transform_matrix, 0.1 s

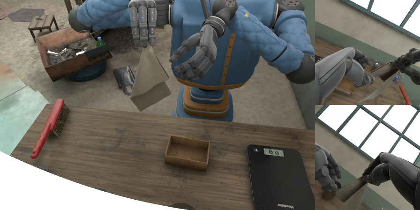R 542 -201 1185, 72 16 -67, 66 14 74, 0, tips 15 38 124, 24 49 124, 6 49 125, -13 48 121. L 537 -129 1117, 37 -78 -50, -91 -42 0, 37, tips 17 -21 123, 26 -74 124, 6 -74 124, -15 -73 121. Camera 1049 -83 1478, -69 -14 -71, -17 99 -4
right matrix: -0.209 0.660 0.722 0.542 0.978 0.137 0.158 -0.201 0.005 0.739 -0.674 1.185; gripper: 0.000; thumb: 0.015 0.038 0.124; index: 0.024 0.049 0.124; middle: 0.006 0.049 0.125; ring: -0.013 0.048 0.121
left matrix: 0.210 -0.905 0.369 0.537 -0.452 -0.425 -0.784 -0.129 0.867 -0.002 -0.499 1.117; gripper: 0.037; thumb: 0.017 -0.021 0.123; index: 0.026 -0.074 0.124; middle: 0.006 -0.074 0.124; ring: -0.015 -0.073 0.121

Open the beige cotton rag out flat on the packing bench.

right matrix: -0.209 0.660 0.722 0.542 0.978 0.137 0.158 -0.201 0.006 0.739 -0.674 1.185; thumb: 0.019 0.062 0.115; index: 0.023 0.036 0.119; middle: 0.006 0.042 0.122
left matrix: 0.184 -0.930 0.319 0.541 -0.458 -0.369 -0.809 -0.132 0.870 0.003 -0.493 1.118; thumb: 0.017 -0.020 0.123; index: 0.026 -0.073 0.124; ring: -0.015 -0.074 0.121
